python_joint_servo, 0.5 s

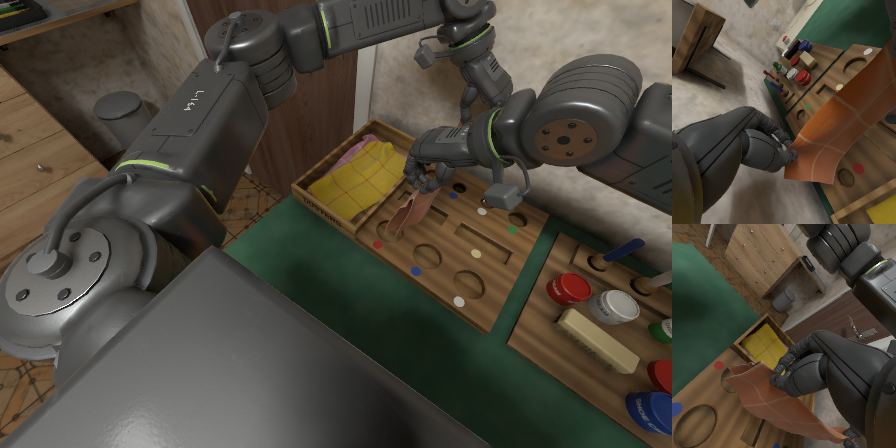R joints 94 23 -84 112 87 -57 5, 414 86 966, 11 2 -99, 9 100 3, 0, tips 17 33 104, 18 45 102, 4 40 100, -10 50 102, -23 52 92. L joints 92 29 -82 71 115 -72 -58, 592 70 968, 13 -1 -99, 9 100 0, 0, tips 17 -34 104, 19 -47 104, 3 -40 101, -10 -51 102, -23 -54 92. Torso joints 626. Base. Head 34 57. Camera 112 40 1282, 44 31 -84, 57 -82 0
right.servo_j([1.638, 0.407, -1.463, 1.960, 1.513, -1.003, 0.086])
right.gripper.move(0.000)
right.move_thumb(0.017, 0.033, 0.104)
right.move_index(0.018, 0.045, 0.102)
right.move_middle(0.004, 0.040, 0.100)
right.move_ring(-0.010, 0.050, 0.102)
right.move_little(-0.023, 0.052, 0.092)
left.servo_j([1.613, 0.514, -1.437, 1.239, 2.007, -1.250, -1.016])
left.gripper.move(0.000)
left.move_thumb(0.017, -0.034, 0.104)
left.move_index(0.019, -0.047, 0.104)
left.move_middle(0.003, -0.040, 0.101)
left.move_ring(-0.010, -0.051, 0.102)
left.move_little(-0.023, -0.054, 0.092)
torso.move(0.626)
base.move(0.000, 0.000, 0.000)
head.move(0.601, 0.999)

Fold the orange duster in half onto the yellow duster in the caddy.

right.servo_j([1.629, 0.380, -1.477, 1.957, 1.482, -0.993, 0.114])
right.gripper.move(0.001)
right.move_thumb(0.018, 0.042, 0.101)
right.move_index(0.017, 0.035, 0.097)
right.move_middle(0.004, 0.039, 0.099)
left.servo_j([1.596, 0.547, -1.437, 1.272, 2.003, -1.240, -1.021])
left.move_thumb(0.017, -0.042, 0.101)
left.move_index(0.017, -0.036, 0.099)
